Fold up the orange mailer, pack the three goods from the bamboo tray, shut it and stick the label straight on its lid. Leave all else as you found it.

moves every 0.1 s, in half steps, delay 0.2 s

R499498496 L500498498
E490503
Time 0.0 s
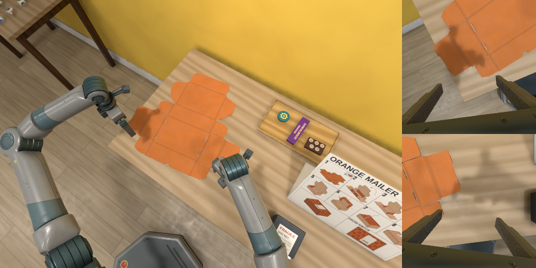C569 R516731287500600500563500422128e539674205 L407725352500600500563500422128e334682315

E465511
E432521
E402530
E387534
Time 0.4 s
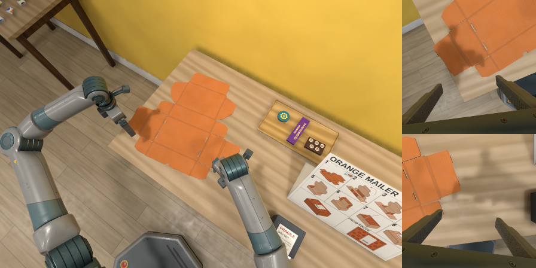C569 R516731287500600500563500422128e539674205 L407725352500600500563500422128e334682315

L500496496 E391533
E414526
E448516
hold
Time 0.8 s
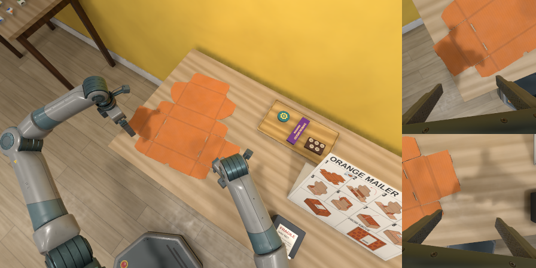C569 R516731287500600500563500422128e539674205 L407725352500600500563500422128e334682315

hold
hold
hold
hold
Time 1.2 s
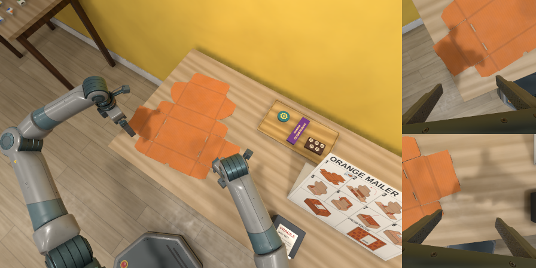C569 R516731287500600500563500422128e539674205 L407725352500600500563500422128e334682315

hold
R500496497
R500490497e496496505 L500490497e502490501
R500480497e496484505 L500480497e502480501
R500466497e496470505 L500464497e502466501
R500454497e496456505 L500452497e502454501
R500440497e496446505 L500440497e503442503
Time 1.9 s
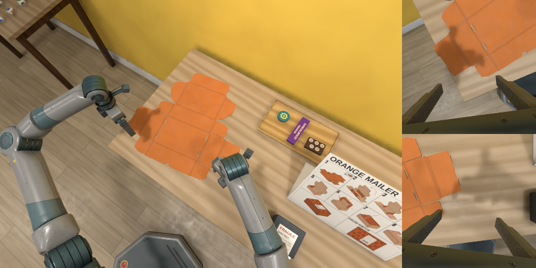C569 R516728287500600500563500422128e539671205 L407722352500600500563500422128e334679315

R500428497e495438503 L500428497e504434501
R500428497e493438505 L500428497e504434501
R500434497e493442505 L500432497e504438501
R500442497e496448505 L500442497e503444503
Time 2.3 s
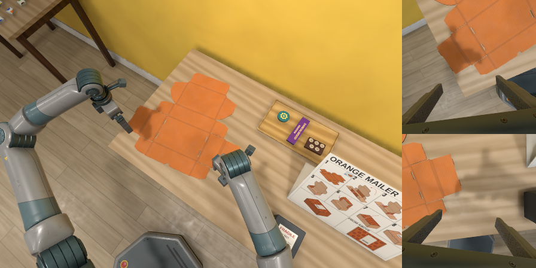C569 R516716287500600500563500422128e539662205 L407711352500600500563500422128e334670315

R500444497e496448505 L500442497e502444501
R500442497e496448505 L500442497e502442501
R500444497e496448505 L498442496e502442501
R500442497e496448505 L498442496e502442501
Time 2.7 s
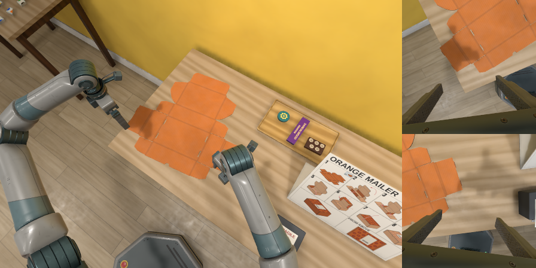C569 R516709287500600500563500422128e539652205 L407703352500600500563500422128e335661315

R500442497e496446505 L500442497e502440501
R500438497e496444505 L500438497e503438503
R498440496e496442505 L500440497e502438501
R498436496e496442505 L500436497e503436503
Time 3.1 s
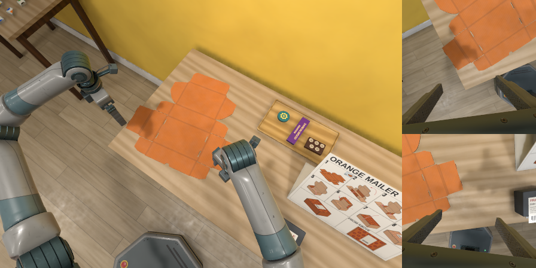C569 R516699287500600500563500422128e539643205 L407693352500600500563500422128e334652315

R498438496e496442505 L500438497e502438501
R500436497e496442505 L500436497e503436503
R500438497e496442505 L498436496e502436501
R500444497e496444505 L498442496e502438501
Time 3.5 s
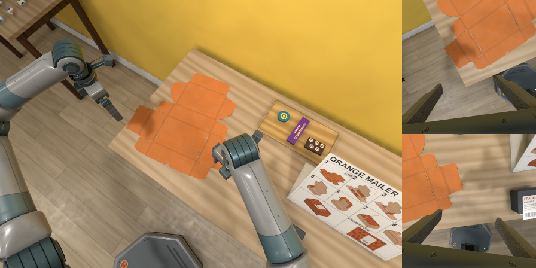C569 R516688287500600500563500422128e539633205 L407682352500600500563500422128e334642315

R500452497e497450503 L499450494e500444500
R498466496e497464503 L501464496e502458501
R501480496 L500478497e500474500
R501490496
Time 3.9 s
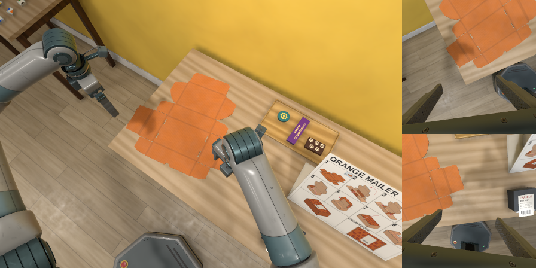C569 R516681287500600500563500422128e539625205 L407675352500600500563500422128e334633315

hold
hold
hold
hold
B502503507
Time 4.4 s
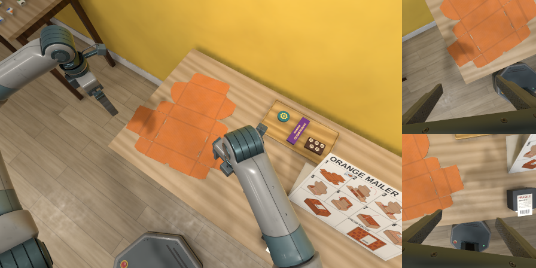C569 R516680287500600500563500422128e539623205 L407675352500600500563500422128e334632315

B506508521
B511514537
B514519550
B517523561
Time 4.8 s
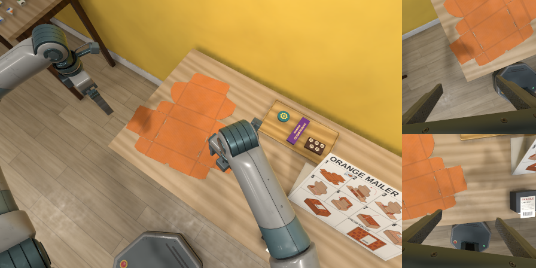C569 R510680295500600500567500426128e537623216 L396674354500600500567500426128e326632314

B519526568
B520528572
B519527571
B517525567
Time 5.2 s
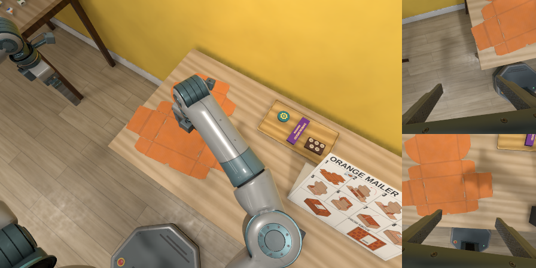C569 R481681326500600500580500440128e523623252 L358675362500600500580500441128e297632308

B515522558
B513518547
B509512532
B504505516
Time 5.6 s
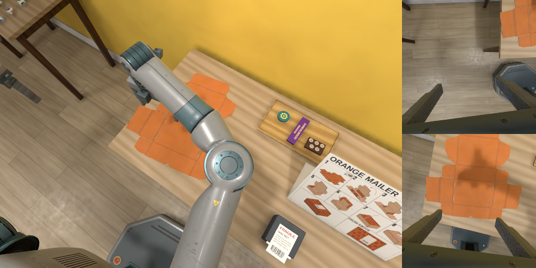C569 R448680348501600500590499457128e506623282 L321675360501600500590499457128e273632297

hold
hold
hold
hold
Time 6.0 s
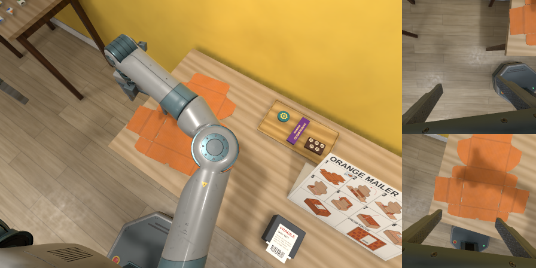C569 R447680349500600500591500458128e503623286 L319674359500600500591500458128e270632294

R494500501
hold
hold
hold
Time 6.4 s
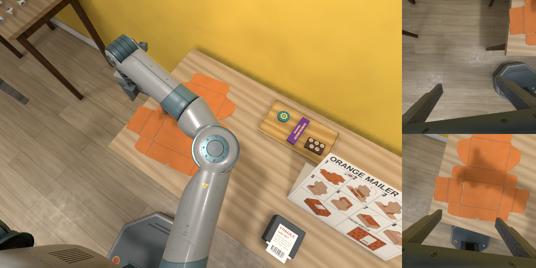C569 R446681350500600500591500458128e502623286 L318675360500600500591500458128e270632294

R531528468501500502492 L549522486500500500494
R559560442501500502483 L595550480499500498488
R586586420502500504500 L635572473
R596592412502500504492 L651576470499500498493e546456551
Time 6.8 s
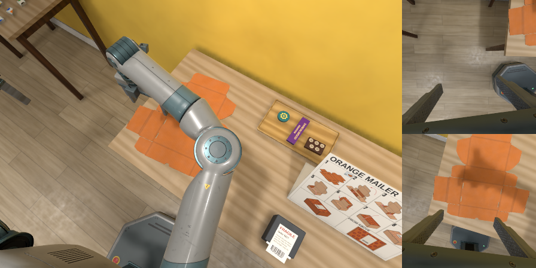C569 R449684346500600500591500458111e509626284 L324678359500600500591499458116e271631296

R598594408502500504500 L654578466e556452560
R593594406502500504492 L651578465500500496494e565450565
R591594407500500504500 L650580466499500494500e578454572
R592594409500500504491e603558419 L650580468499500494494e592458581
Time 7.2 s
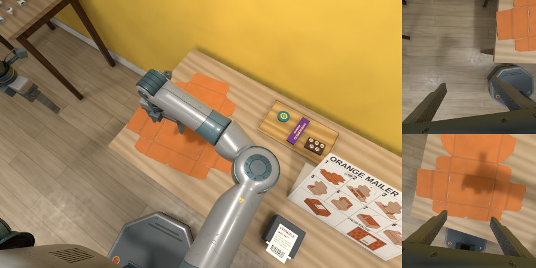C569 R465700332498600502591503458095e530636274 L349691354500600499591500458103e279623305

R592594409500500504500e597556413 L650580468e601470585
R591592411500500504492 L651578470500500496494e606502590
R593592411502500504500 L650578468499502494500e606534590
R589588412 L650578468499502494493e616544589
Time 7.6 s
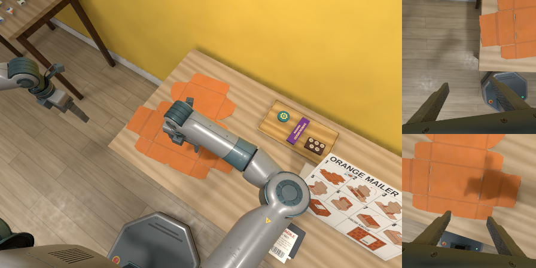C569 R480715318496600502591505458078e547645260 L372704350502600499591498458091e295618318

R566566434501500502500 L652580467e630534585
L655580468499500494494
R514514483 L655580468
L648576471
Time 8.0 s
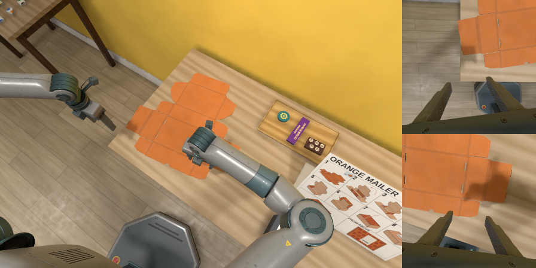C569 R492727306494600503590507458078e557652247 L399718344504600498590496458078e314623332

L611556477500500496500
L566530485
L526510495
hold
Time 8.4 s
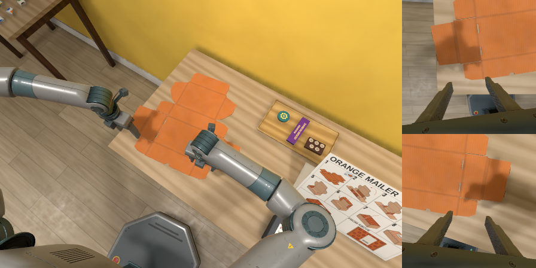C569 R492728306494600503590507458078e557652246 L416727341505600497590495458078e333628340

hold
hold
hold
L501498497
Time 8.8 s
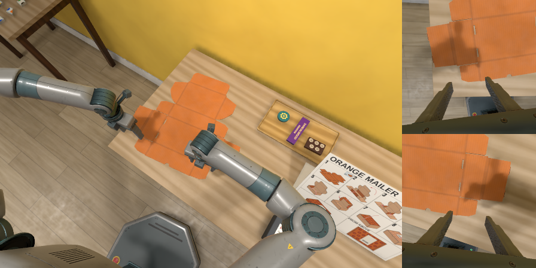C569 R492728306494600503590506458078e557652246 L417727341506600498590494458078e334628340

L499496498
L498496496
hold
hold
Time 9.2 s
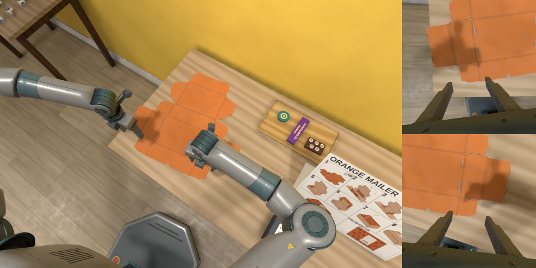C569 R492728306494600503590506458078e557652246 L417727341506600498590494458078e334628340

hold
R496536500 L501534497e516516506
R494572501 L502572495e525538511
R489604501 L504606494498500501500e531558514
R489614501500502500500 L505616496e535568514
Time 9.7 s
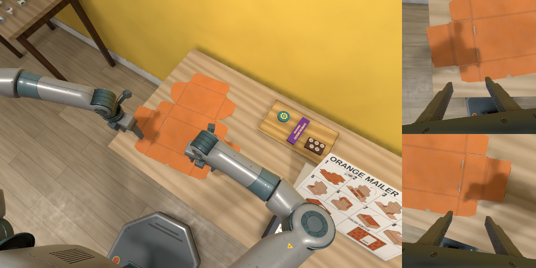C569 R491732306494600503590506458078e557655246 L417732341506600498590494458078e335630340

R489616501 L504618494e535570513
R491612500 L504612494
R493592499 L503592492
R497566497 L502566495
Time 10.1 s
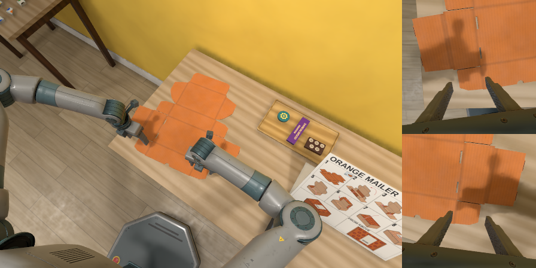C569 R490753307494600502590506457078e554665248 L418753341505600497590494458078e340641343

R497536499 L501536497
L501516497
hold
hold
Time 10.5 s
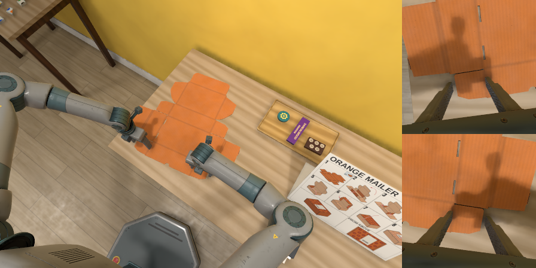C569 R490759307495600503590506457078e552670248 L418759340505600497590494458078e342646343

R483502506 L515502491
R472500511 L526500486
R476498509 L525498486
R492498502 L513498490
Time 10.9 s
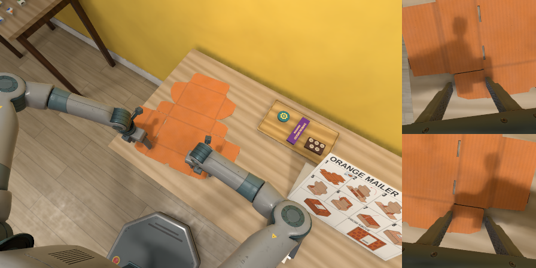C569 R488759307496600502590505457079e551670250 L419759340504600498591495458079e344646343

R513498485 L521498479
R530498469 L538496463
R543498456 L553498449e546506505
R547498450 L557498447
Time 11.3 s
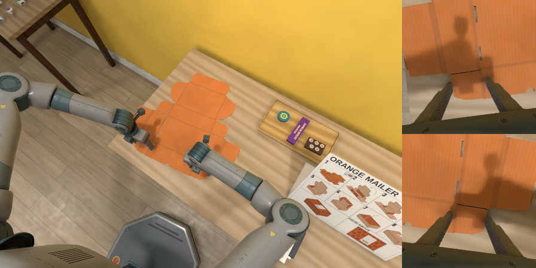C569 R489759306496600502590505457079e552671248 L421759338504600498591496458080e347646344

R535498462 L544498457
R520500476e518492476
R514502487 L504500489
R515504489 L491500500
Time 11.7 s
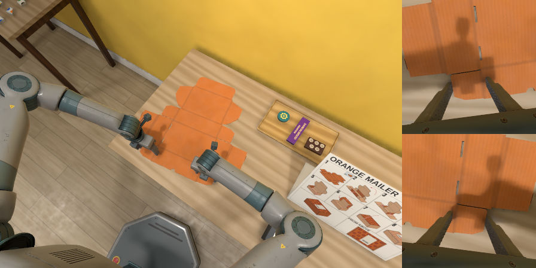C569 R496759300495600503590506457079e558670241 L428759332504600498591496458080e354647344

R515504489 L489502501
hold
hold
hold
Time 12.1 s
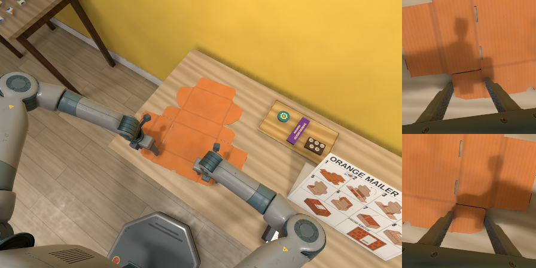C569 R497759299494600503590507457076e559669239 L427759332506600497590494458077e352647344

hold
R489502505 L506502495
R476500511 L516500492
R479500512 L515498493
R485494507 L507494497
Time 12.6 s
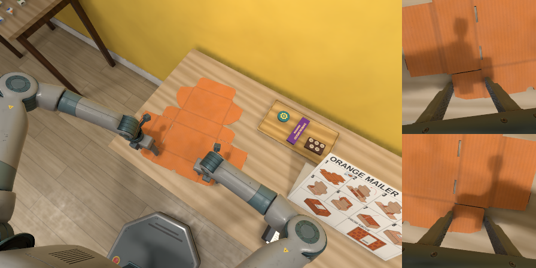C569 R497759299495600503590506457079e558669240 L427759332505600498590494458079e353647344

R491474504 L503474497
R487452506503498505500 L506452495e494470501
R483442506 L513442490
R481448507 L516446488
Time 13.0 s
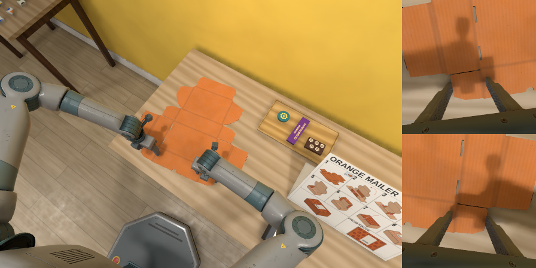C569 R496757301495600502590505457080e558668241 L428757332504600498591495458080e353646344

R485468505 L515468489
R488486503 L510486493
R501512497 L497512499
R510532493 L488534503
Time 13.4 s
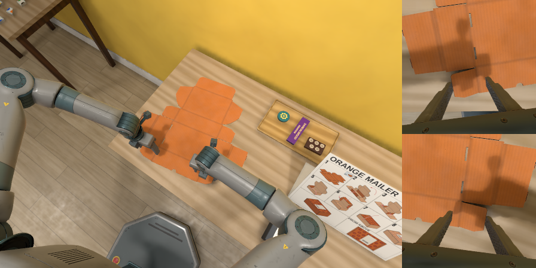C569 R494751301495600502590506457079e557665242 L430750331504600498591495458079e353641344

R517546490 L481548507
R519548489 L479548507
R512538492 L486536504
R501524497 L497522499
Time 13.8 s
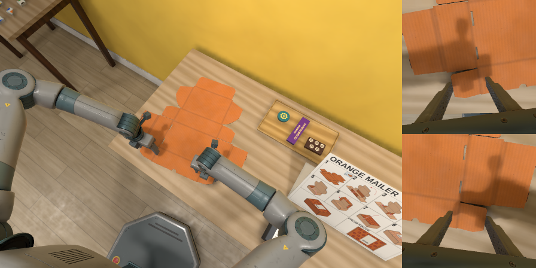C569 R496756300494600502590506458078e558668240 L428756332505600497590494458078e352646344

R490508502 L508508494
R485502505 L514500491e521502501
R485498505e495498513 L512496492e513496500
R488492503e499496507 L508492494
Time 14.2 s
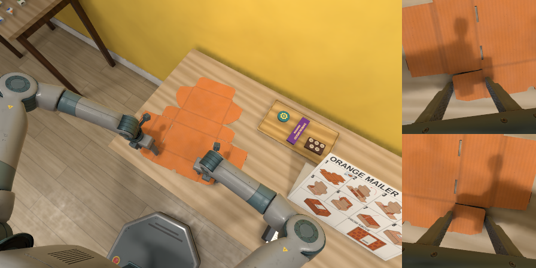C569 R497759300495600503590506457079e558669240 L427759332505600498590494458079e352648344

R490478502 L505476496
R487460501 L506460493
R482444504 L513444490
R478438506 L518440487
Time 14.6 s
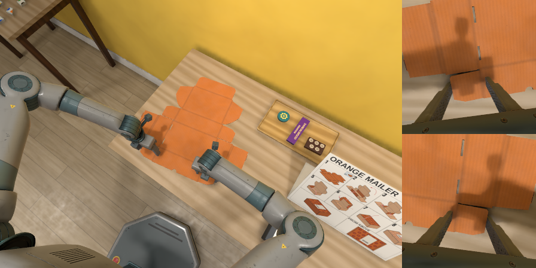C569 R496758301495600502590506457079e558668241 L429757332505600497590494458079e353645344

R474440510502500504500 L525440486498500496500
R471444513503500505497 L528446485497500493497
R466454513505500511500 L530456484495500489500e502478499
R463464515506500513490 L535464481494500487490e500486500
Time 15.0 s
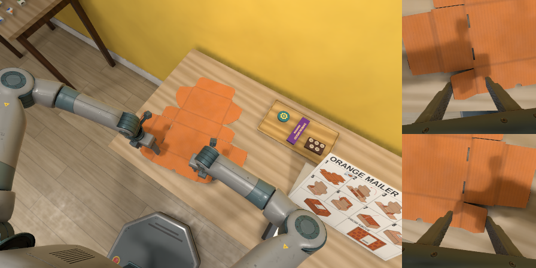C569 R492748302493600503590507458078e557664243 L432748330506600497590493458078e353641344

R454476519508500516500 L545474477492500484500
R445490523509500520488 L554488473491500480488
R440508528511500524500 L557508471489500476500
R438528529513500529486 L560528472487500473486
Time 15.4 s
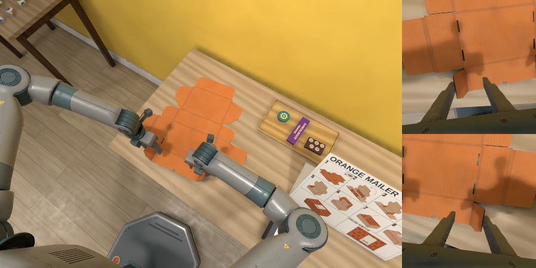C569 R486743305486599506589515458055e557664244 L438743327514599493590485458055e353640344

R443556524517500532500e498564477 L555556472485500467500
R450576521519500535500e500576462 L550576475483500464500
R463576515515500528500 L536576479487500471500
R476560509 L523562487
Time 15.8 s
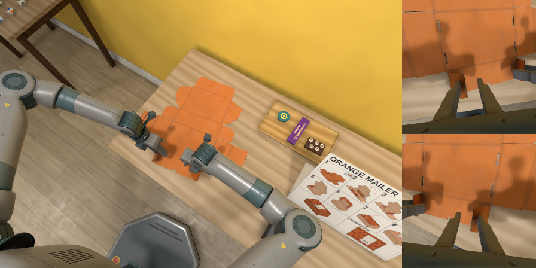C569 R477748309471595513586532460040e556673241 L447748323528595486586469460040e351651344

R490526502 L506526495
R497506499 L499506498e497508499
R499504498 L497502499e496500500
R503496497499500503508 L496496500499500498508e494492501
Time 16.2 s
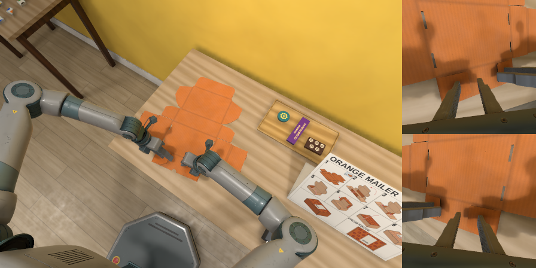C569 R474755311463591518583541462040e556677238 L450755321537591483583459461040e350657343

R521460488495500494500 L477460508503500507500
R549424477492500482516 L449422524508500518514
R576392474487500473500 L429392542513500527500
R599390472484500466514 L412390558515500533514
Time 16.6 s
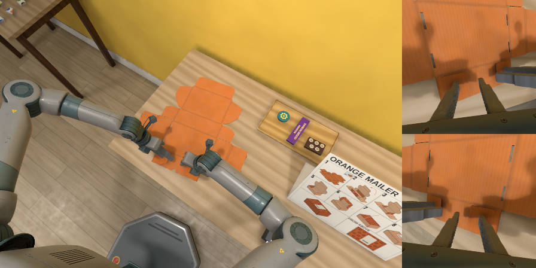C569 R475753310464592517583540461059e558674238 L449753322535592483583461461059e348652344

R625424480482500462500e517410503 L404424582517500536500e484412494
R647462494482500462504e512430501 L402462607518500538504e496436495
R656502509484500470500 L408502624515500533500e497468497
R655526521487500477500 L418526633511500524500
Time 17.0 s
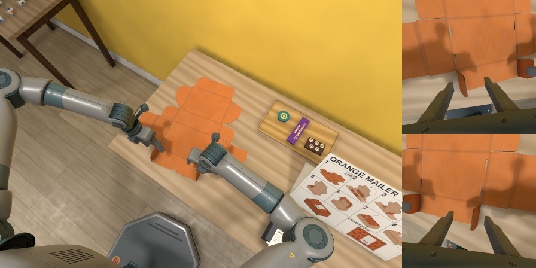C569 R492737307481598509589521459078e561660238 L435737333519598491588479459078e344637343

R647546531 L430546634507500515500
R634560537 L441560629
R609582535500500496500 L453584608
R583598528e486546509 L468598583e519568507
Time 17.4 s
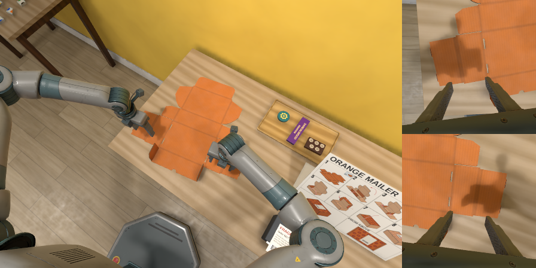C569 R516742311492600503590508458078e563659236 L423741354507600496590492458078e342639343

R549588519e484542514 L482590550e526558503
R522566510e486530513 L493564523
R505536502 L498534505
hold
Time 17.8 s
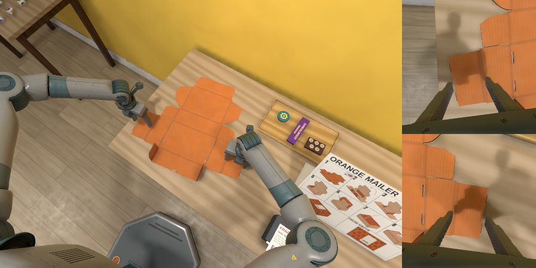C569 R530757316493600502590507458078e561665236 L418757368506600496590493458078e344648343

R499502498
hold
hold
hold
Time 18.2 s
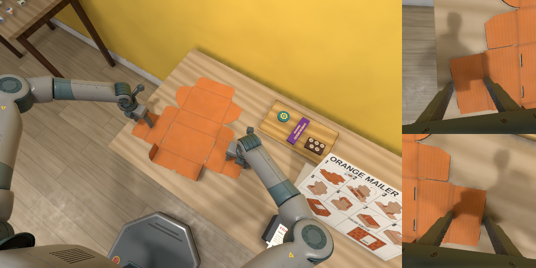C569 R530759316494600503590506458078e561666237 L418759368506600497590494458078e345649343

R483500510 L511500490500498500500
R472500520501498502500 L522500485
R473500519 L518498487
R489494510 L506492493
R489464510 L506462495
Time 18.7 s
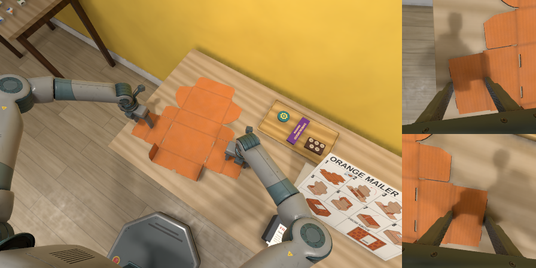C569 R528759317495600502590506458080e559666239 L419759367505600498591494458079e346649343

R485432509 L512430492
R477412508 L521414488498500496500
R471418509 L526420484
R475446507 L522448485e512474501
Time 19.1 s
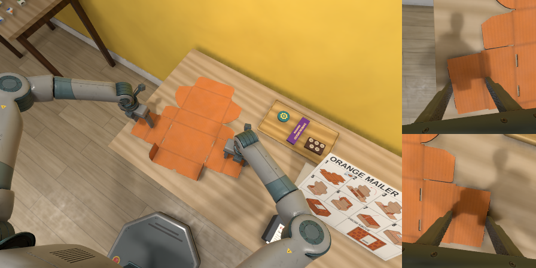C569 R528753318495600502591506458080e560663239 L419753367504600498591495459079e345644343

R483478506 L514478491
R501522497 L498522501499500498500
R518558492e497528495 L481558507
R528580485e498534492 L472582511
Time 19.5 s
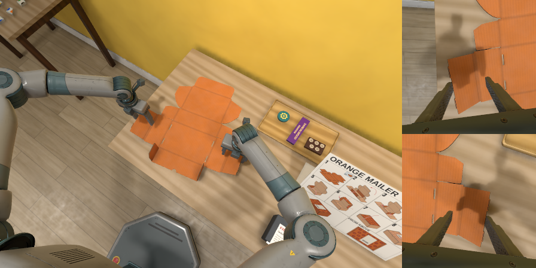C569 R525746319495600502591506458079e560661240 L422745365505600498591495459079e345641343

R526582486e497536493 L470584512
R514558491e495530498 L485560505
R501530497e492522506 L496530500
R490506502 L509506491
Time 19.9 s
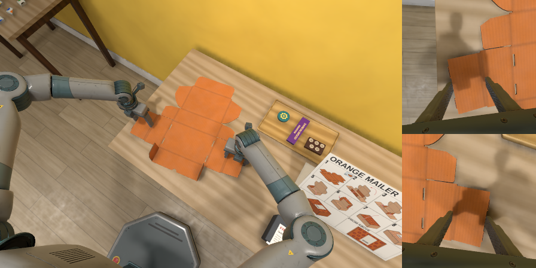C569 R529757318494600503591507459078e560666238 L418757367505600497591494459078e345648343

R485502505 L515500489
R485498505 L513496490
R486492504 L510490493
R489470501 L506470495
